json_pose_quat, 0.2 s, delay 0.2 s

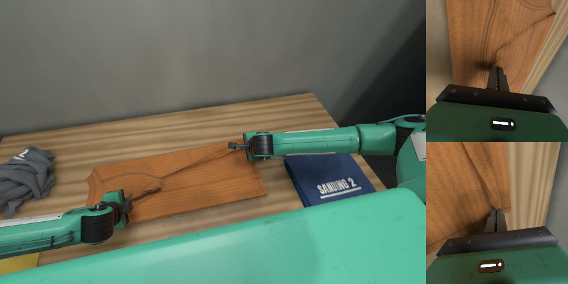R 546 -246 828, 54 0 -84, 84 0 54, 3. L 404 248 832, 57 0 -82, 82 1 57, 3. Base. Head -12 54. Camera 125 -14 1510, 57 -12 -82, -20 -98 0
{"right": {"position": [0.546, -0.246, 0.828], "rotation": [0.200, 0.676, 0.680, 0.201], "gripper": 0.003}, "left": {"position": [0.404, 0.248, 0.832], "rotation": [0.213, 0.671, 0.679, 0.208], "gripper": 0.003}, "base": [0.000, 0.000, 0.000], "head": [-0.202, 0.951]}

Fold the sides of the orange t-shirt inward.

{"right": {"gripper": 0.007}, "left": {"position": [0.404, 0.248, 0.833], "gripper": 0.018}}
